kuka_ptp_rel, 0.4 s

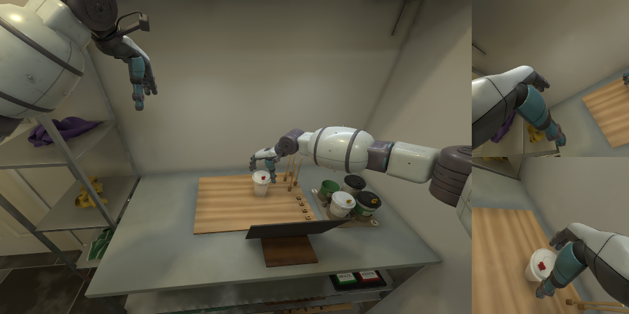R joints 89 46 -95 82 81 -40 2, 812 -223 150, 1 -3 -100, 80 59 -1, 109, tips 22 -7 154, 33 123 155, 9 122 155. L joints 91 39 -46 100 56 -103 43, 743 196 562, 0 0 -100, -100 0 0, 119, tips 22 14 152, 30 -130 154, 6 -130 154. Torso joints 550. Base. Camera 141 -10 746, 81 -10 -58, -12 -99 0

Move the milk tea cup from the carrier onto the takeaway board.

R: PTP_REL {A1 0.65, A2 7.74, A3 1.22, A4 5.05, A5 3.89, A6 -1.47, A7 -4.70}
R: GRIP(109.6)
L: PTP_REL {A1 -0.42, A2 -0.07, A3 -0.21, A4 -0.23, A5 -0.11, A6 0.26, A7 -0.06}
SET_torso({t1 1.7})
